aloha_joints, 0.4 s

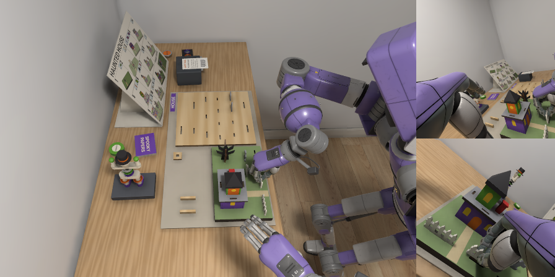R joints 126 29 -88 127 53 -96 90, 476 -17 61, 7 -5 -100, 99 8 6, 0, tips 15 39 124, 24 53 125, 7 53 126, -11 44 55. L joints 112 83 -58 105 134 -53 -19, 498 248 230, 12 -56 -82, -70 53 -47, 96, tips 15 12 123, 21 -106 124, 4 -106 125, -13 -107 122. Torso joints 314. Base. Camera 629 485 887, 2 -62 -78, -100 -4 0
[1.961, 1.441, -1.009, 1.827, 2.337, -0.932, -0.336, 1.00, 0.015, 0.012, 0.123, 0.021, -0.106, 0.124, 0.004, -0.106, 0.125, -0.013, -0.107, 0.122, 2.199, 0.510, -1.536, 2.219, 0.922, -1.671, 1.569, 0.00, 0.015, 0.039, 0.124, 0.024, 0.053, 0.125, 0.007, 0.053, 0.126, -0.011, 0.044, 0.055, 0.314, 0.000, 0.000, 0.000]

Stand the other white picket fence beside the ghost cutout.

[1.961, 1.441, -1.009, 1.827, 2.337, -0.932, -0.336, 1.00, 0.015, 0.012, 0.123, 0.021, -0.106, 0.124, 0.004, -0.106, 0.125, -0.013, -0.107, 0.122, 2.185, 0.511, -1.546, 2.224, 0.903, -1.667, 1.575, 0.00, 0.017, 0.051, 0.120, 0.022, 0.047, 0.123, 0.006, 0.047, 0.123, -0.011, 0.044, 0.055, 0.314, 0.000, 0.000, 0.000]
